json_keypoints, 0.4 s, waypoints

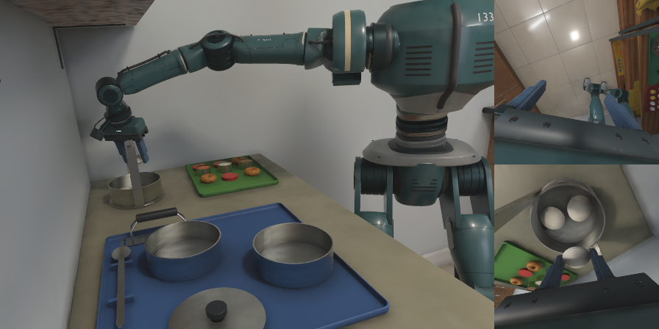R 115 -795 113, -33 1 -94, -4 -100 0, 49. L 380 373 241, 0 0 -100, 0 -100 0, 110. Base. Camera 1015 -265 388, -93 -21 -30, -20 98 -7
{"right": {"points": [154.3, -796.8, 226.2, 116.1, -761.1, 112.8, 113.4, -829.8, 113.0]}, "left": {"points": [380.3, 373.4, 361.2, 380.4, 308.3, 241.2, 380.3, 438.3, 241.2]}, "base": [0.0, 0.0, 0.000]}

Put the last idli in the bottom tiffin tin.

{"right": {"points": [153.7, -796.4, 154.5, 115.4, -761.8, 41.1, 112.8, -828.7, 41.3]}, "left": {"points": [380.2, 373.5, 361.2, 380.3, 308.5, 241.2, 380.1, 438.5, 241.2]}, "base": [0.1, 0.0, 0.000]}
